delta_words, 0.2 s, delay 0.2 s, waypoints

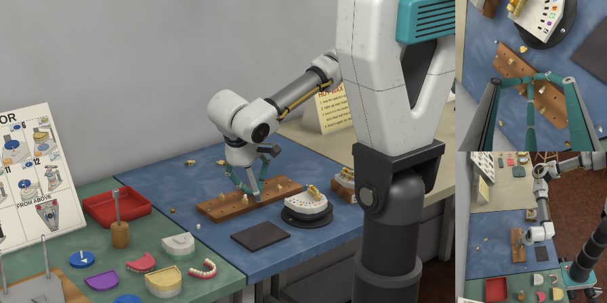R 62 834 1574, 22 89 40, -73 42 -54, 7, tips 0 -3 199, 12 6 199, -12 6 200. Base. Camera 869, 0 42 91, 100 1 0

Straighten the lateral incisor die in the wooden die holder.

R right 4 down 1 away 7 tipnear 17 cw 2 tipleft 9 close 7t500503499i493497497m507498497 B500500500
